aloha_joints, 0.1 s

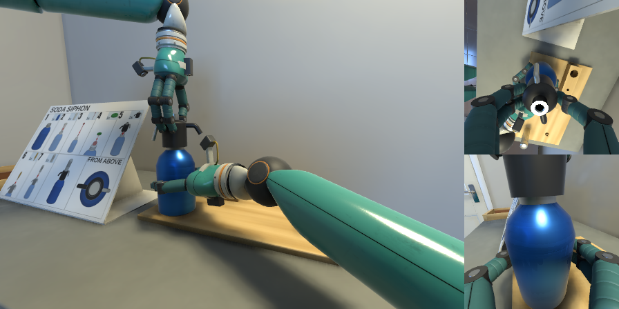R joints 67 0 -41 72 64 -27 57, 512 312 78, 26 95 -17, 96 -27 0, 72, tips 0 -45 145, 12 43 146, -12 45 146. L joints 112 80 -75 94 -75 97 54, 513 310 200, -1 1 -100, 97 24 -1, 42, tips 0 29 145, 12 -30 146, -12 -30 146. Torso joints 424. Base. Head 23 8. Camera 187 36 197, 91 39 -15, 39 -92 0
[1.952, 1.403, -1.312, 1.645, -1.311, 1.686, 0.938, 0.33, 0.000, 0.029, 0.145, 0.012, -0.030, 0.146, -0.012, -0.030, 0.146, 1.172, -0.002, -0.722, 1.255, 1.114, -0.472, 0.995, 0.57, 0.000, -0.045, 0.145, 0.012, 0.043, 0.146, -0.012, 0.045, 0.146, 0.424, 0.000, 0.000, 0.000, 0.403, 0.146]

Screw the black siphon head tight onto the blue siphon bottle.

[1.941, 1.400, -1.298, 1.648, -1.320, 1.690, 0.438, 0.21, 0.000, 0.000, 0.134, 0.012, -0.006, 0.139, -0.012, -0.006, 0.139, 1.173, -0.001, -0.723, 1.255, 1.118, -0.472, 0.991, 0.45, 0.000, -0.013, 0.139, 0.012, 0.017, 0.142, -0.012, 0.017, 0.142, 0.424, 0.000, 0.000, 0.000, 0.401, 0.146]
